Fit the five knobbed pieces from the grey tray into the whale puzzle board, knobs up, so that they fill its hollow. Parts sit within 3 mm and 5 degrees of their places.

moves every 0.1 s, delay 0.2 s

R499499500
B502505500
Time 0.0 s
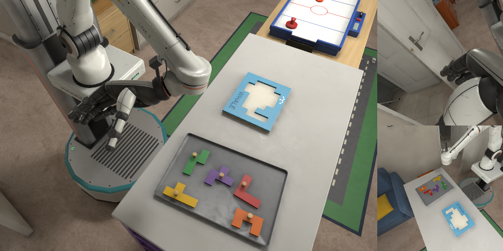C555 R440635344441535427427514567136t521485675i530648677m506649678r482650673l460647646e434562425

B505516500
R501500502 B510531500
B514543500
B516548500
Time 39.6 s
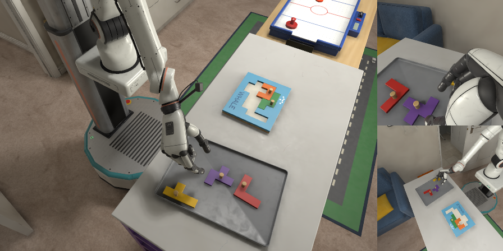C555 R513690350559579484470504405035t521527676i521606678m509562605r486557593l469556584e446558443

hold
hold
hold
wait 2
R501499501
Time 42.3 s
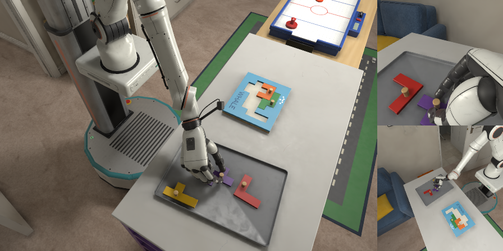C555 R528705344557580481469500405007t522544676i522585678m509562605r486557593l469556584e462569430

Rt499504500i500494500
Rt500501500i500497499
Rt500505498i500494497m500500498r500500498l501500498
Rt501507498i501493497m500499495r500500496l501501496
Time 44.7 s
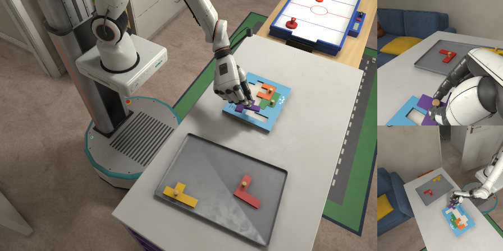C555 R561688417558578477470494405003t521547676i523579678m509564589r485560580l469560572e466561468

R523501552501500500500
R522504550502501499500
R521509547503502500500
R516515536503502500500
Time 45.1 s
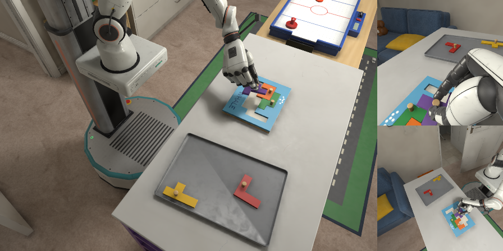C555 R571688439557579476468494405003t521547676i523579678m509564589r485560580l469560572e474566477

R511520524
R505519511503501499500
R501515503504502500500
R499509499503502500500
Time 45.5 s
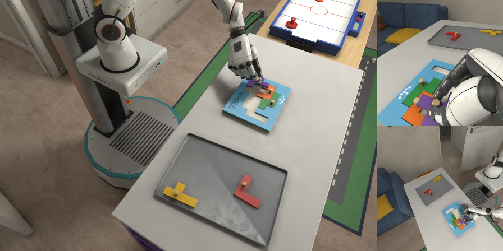C555 R577695450556579476466496406003t521547676i523579678m509564589r485560580l469560572e480571482

R499505500
R499501500
hold
hold
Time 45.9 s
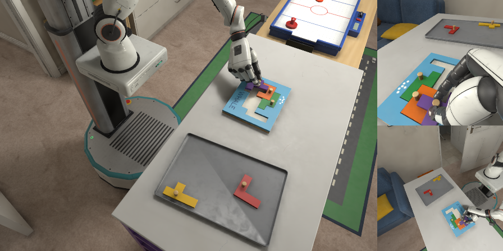C555 R577699451555580477463499407003t521547676i523579678m509564589r485560580l469560572e483573482

hold
hold
R498499499
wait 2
Rt503508498i501494498r500501499
hold
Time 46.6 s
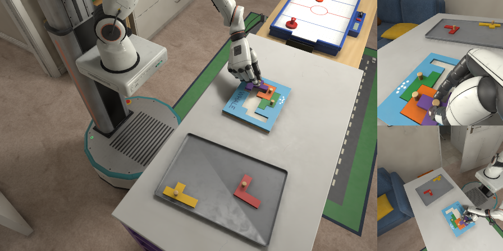C555 R577699450555580478464499407003t521547676i523579678m509564589r485560580l469560572e483573482

R499499499502501500500
R498499496508503499500t502507498i501495499r500500501l500499501
R497499494513504499500t501507498m500499501
R497501496509502500500l501499501
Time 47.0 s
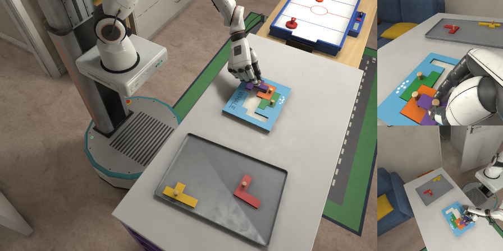C555 R577699450555581479462502407003t522547676i523579678m509564589r486561579l469560572e482572481

R499501499503501500500i501493498
R499503500i501494498l501500500
R499503500t500503500i500496499m500500502r500500501l501500501
R499504500m500500504r500499503l501499503
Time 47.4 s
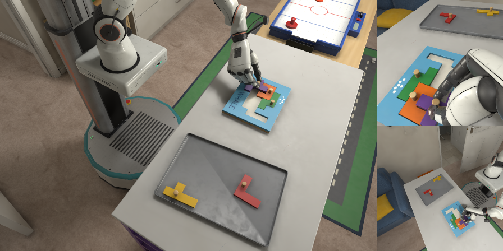C555 R576700449555582486459512409002t522548676i523580679m509563590r486561580l469559573e481571479

R499503500i500497499m500499504r500499503
R499503500m500499504r500499503l501499503
hold
R499500499
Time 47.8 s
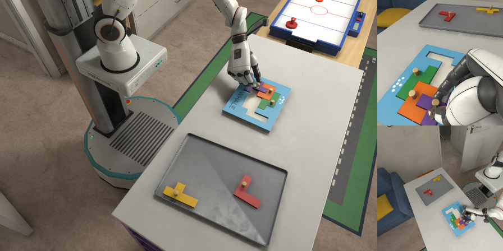C555 R576702449555582486459512410003t522547677i523580679m509563594r486560583l469558575e482572479

hold
hold
R498499500
Rt500503499i500497499r500499501
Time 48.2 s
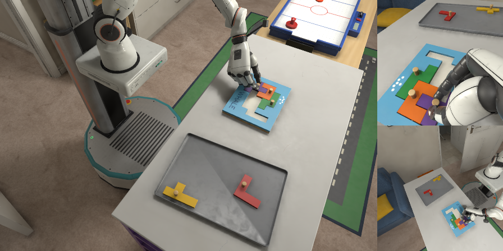C555 R576703449555582486459512410003t522547677i523580678m509562596r486559585l470557577e483572479

R499498500t500501500i500499500r500500501
R499497499t500499500i500501500r500500499
R499497499t500499500i500501500r500500499
R499497500t500498500i500502500
